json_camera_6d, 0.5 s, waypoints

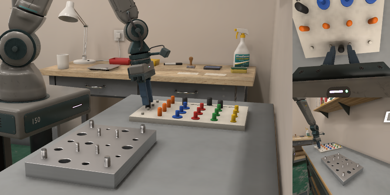R 4 8 1220, 17 97 16, -31 21 -93, 31. Camera 315, 0 -98 -22
{"arm": {"position": [0.004, 0.008, 1.220], "rotation": [0.935, -0.104, -0.340, -0.314, 0.208, -0.926], "gripper": 0.031}}

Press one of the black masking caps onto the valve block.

{"arm": {"position": [0.005, 0.012, 1.221], "rotation": [0.934, -0.105, -0.341, -0.314, 0.209, -0.926], "gripper": 0.031}}
